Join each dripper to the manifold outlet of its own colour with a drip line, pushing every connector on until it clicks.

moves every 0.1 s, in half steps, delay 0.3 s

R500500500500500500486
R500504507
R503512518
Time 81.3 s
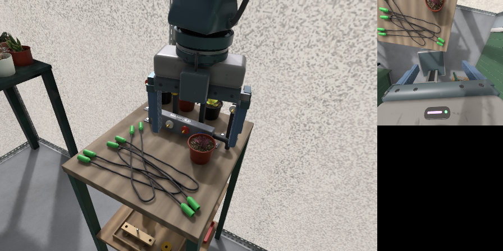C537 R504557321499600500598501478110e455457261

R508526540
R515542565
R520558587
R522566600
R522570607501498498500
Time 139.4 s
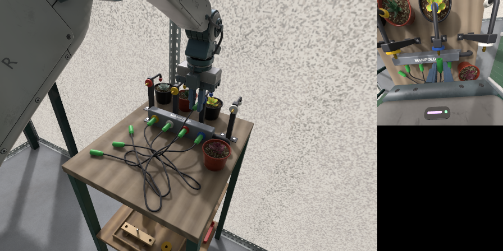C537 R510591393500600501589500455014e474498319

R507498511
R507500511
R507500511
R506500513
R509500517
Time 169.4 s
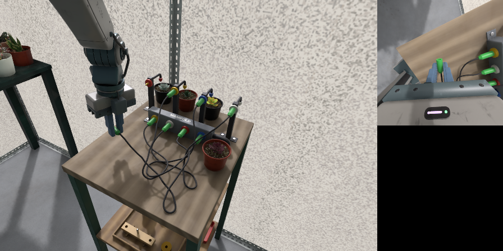C537 R455601379495600497582506558014e457486314

R522464588501590510500
R520466582504582509500
R521478573503564507500
R521492562504546505500
R519506546501524503500
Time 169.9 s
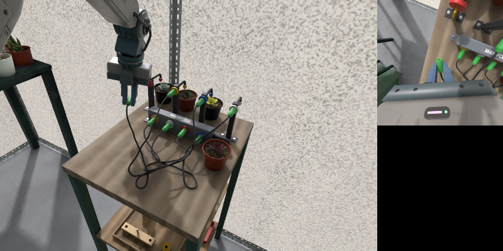C537 R460591402486599503597514481014e456496322

R515510533502510501500
R510510518
hold
hold
hold
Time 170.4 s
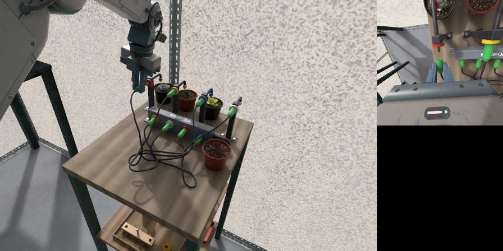C537 R464591415485598509587517454014e457505328

hold
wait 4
R502500504500502500500
R505500508
R505500510
R505500510
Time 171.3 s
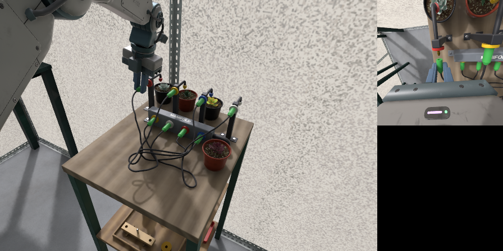C537 R465591415485598509587517455014e457505328

R505500510
R505500510
R505500510
R505500510
R506500513
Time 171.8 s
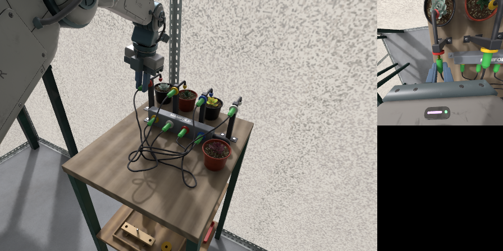C537 R466591418485598509587517454014e458509330

R507498516503502499500
R510498518504502498500
R511500521
R512500523507500497500
R514500527
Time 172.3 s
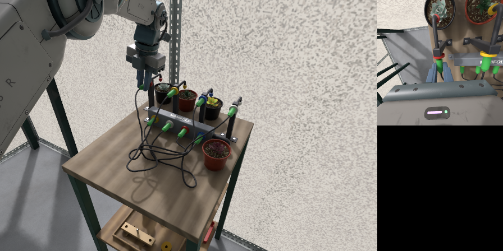C537 R467591419485598508587517453014e459512331

R516500531509502496500
R519500535
R502504504500500500500 B500500500
hold
R498504496
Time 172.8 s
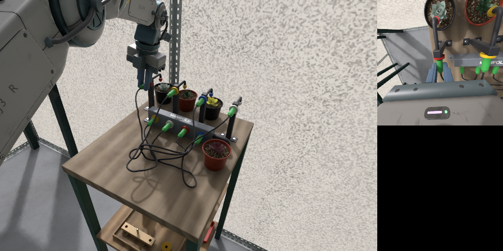C537 R467591420485599508587517453014e459515332

hold
hold
R498504499
R498504496
R495504492497500501500
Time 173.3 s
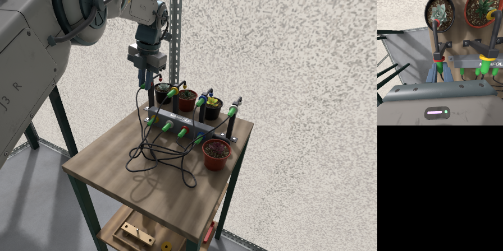C537 R467591421485599508587517453014e459514332

R495504490
R493504489
hold
hold
R499498497500500500500
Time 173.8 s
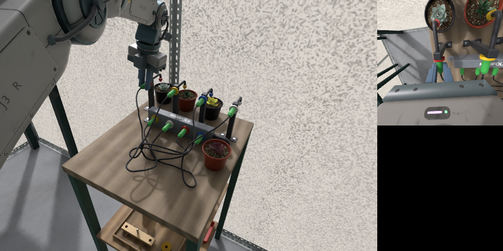C537 R467591421485599508587517453014e459513331

hold
hold
hold
R500498500
hold
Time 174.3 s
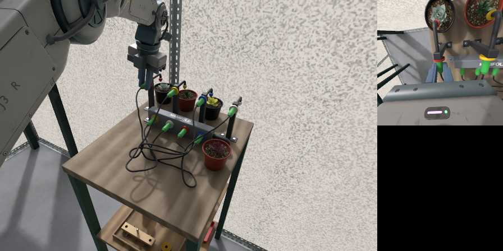C537 R467591421486599509587517454014e459513331

hold
hold
R500500500
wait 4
R500500500500500500514
hold
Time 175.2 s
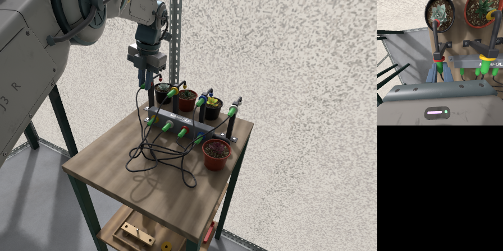C537 R467591421485599508587517454014e459514332

hold
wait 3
R497486493496500502500
R493470484
R491444472497500501500
R489428456498500496500
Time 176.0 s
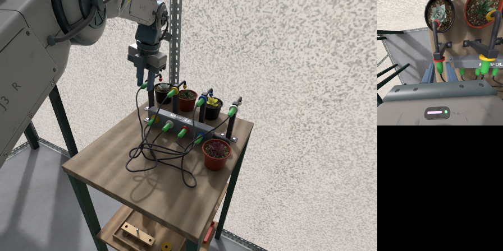C537 R467590420485599507587517453028e459514332

R486428431497500493500
R480442406495500492500
R477450388494500491500
R475452382494500491500
R475452380494500491500
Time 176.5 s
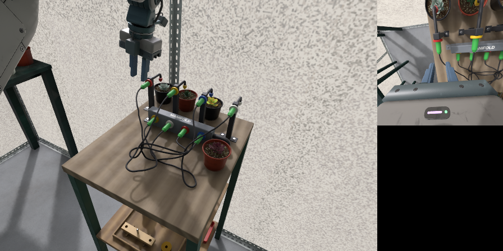C537 R464575407488599505587513453028e455493320

R476452381492500490500
R478454386494500491500
R480460402494500491500
R485472428
R490482454496500495500
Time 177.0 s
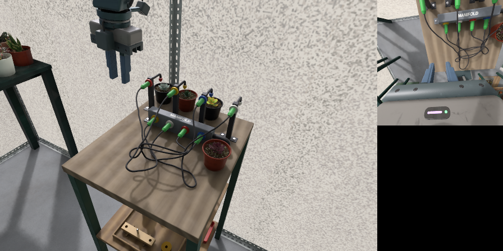C537 R458563377496600500588504453028e447470297

R496492479
hold
hold
hold
hold
